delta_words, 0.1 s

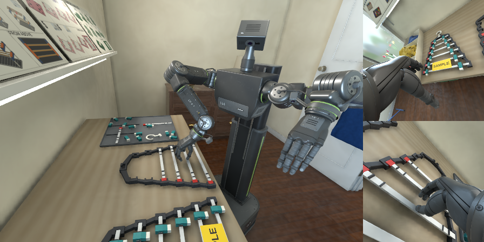R 30 492 637, 0 100 -1, -98 0 -18, 19, tips 12 23 104, 20 55 105, 6 55 105, -8 34 55, -18 33 50. L 288 253 341, 0 100 0, 79 0 62, 81, tips 13 10 103, 18 -89 104, 3 -90 105, -11 -90 102, -24 -88 86. Base. Camera 523, 2 42 91, 100 -4 0

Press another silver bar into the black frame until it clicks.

R right 1 down 14 away 1 tipaway 0t501501500i500500500m500500500r500500500l500500500 L right 1 B500500500
